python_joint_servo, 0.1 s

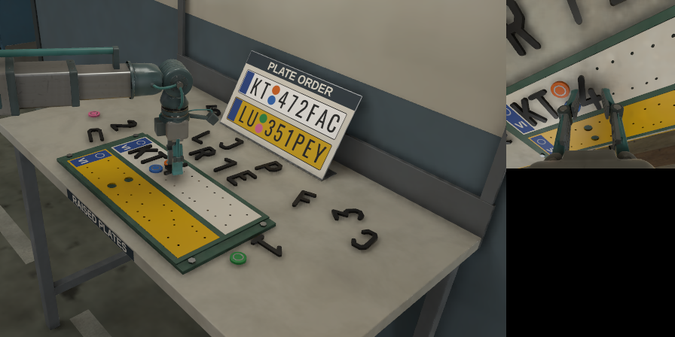R joints 21 88 97 93 0 -88 1, 657 -232 37, 0 0 -100, -37 -93 0, 37. Torso joints 663. Camera -6 -1157 710, 61 60 -51, 73 -68 7
arm.servo_j([0.363, 1.543, 0.097, 0.093, -0.004, -1.544, 0.018])
arm.gripper.move(0.037)
torso.move(0.663)

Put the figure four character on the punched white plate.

arm.servo_j([0.363, 1.537, 0.097, 0.092, -0.004, -1.537, 0.018])
arm.gripper.move(0.000)
